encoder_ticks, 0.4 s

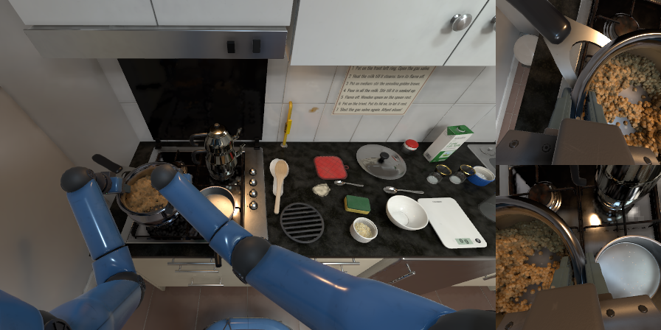R joints -49 42 58 -20 -77 44, 582 245 228, 49 6 -87, 10 -99 -1, 23. L joints 33 18 98 14 -92 -25, 564 466 226, 46 1 -89, 7 -100 2, 23. Torso joints 839. Base. Head 0 50. Camera 114 6 910, 64 0 -77, 0 -100 0
1493,2526,2705,1823,1168,2546,23,2421,2255,3167,2202,996,1760,23,839,0,0,2048,2049,2617

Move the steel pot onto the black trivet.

1525,2430,2971,1826,1013,2467,0,2344,2215,3333,2161,898,1856,0,840,-1,0,2048,2051,2616
